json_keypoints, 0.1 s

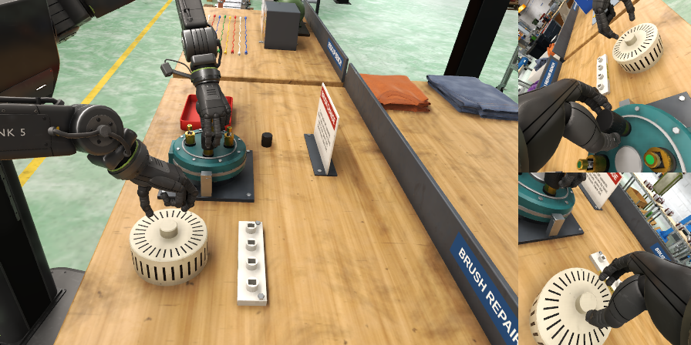R 506 -172 999, 0 0 -100, 82 58 0, 46, tips 12 10 104, 20 68 105, 6 69 105, -9 33 56, -18 32 50. L 507 68 1011, 0 2 -100, -57 82 1, 33, tips 12 -17 104, 21 -63 106, 5 -63 105, -8 -34 50, -18 -34 45. Base. Camera 732 -655 1435, -12 82 -56, 98 19 7
{"right": {"points": [506.7, -172.5, 1118.9, 479.4, -191.3, 999.0, 532.9, -153.4, 998.8], "thumb": [12.3, 10.4, 104.3], "index": [20.3, 68.1, 105.3], "middle": [5.7, 68.9, 104.7], "ring": [-8.5, 33.4, 55.6], "little": [-18.2, 32.4, 49.5]}, "left": {"points": [507.2, 65.8, 1131.1, 492.1, 89.9, 1011.5, 522.5, 46.0, 1010.8], "thumb": [11.8, -17.0, 104.1], "index": [20.7, -63.0, 105.7], "middle": [4.6, -63.1, 105.2], "ring": [-8.2, -34.2, 49.6], "little": [-18.1, -34.5, 44.6]}, "base": [0.0, 0.0, 0.000]}

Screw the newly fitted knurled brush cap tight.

{"right": {"points": [506.4, -173.7, 1118.8, 479.2, -192.5, 998.9, 532.7, -154.6, 998.7], "thumb": [12.3, 10.3, 104.3], "index": [20.3, 68.3, 105.3], "middle": [5.7, 69.0, 104.7], "ring": [-8.6, 33.3, 55.6], "little": [-18.0, 32.4, 49.3]}, "left": {"points": [505.9, 67.5, 1132.8, 482.1, 82.3, 1013.0, 527.9, 54.0, 1012.5], "thumb": [11.8, -16.6, 104.1], "index": [19.7, -63.0, 105.7], "middle": [5.4, -63.0, 105.2], "ring": [-8.2, -33.8, 54.1], "little": [-18.1, -33.5, 48.5]}, "base": [-0.1, 0.0, 0.000]}
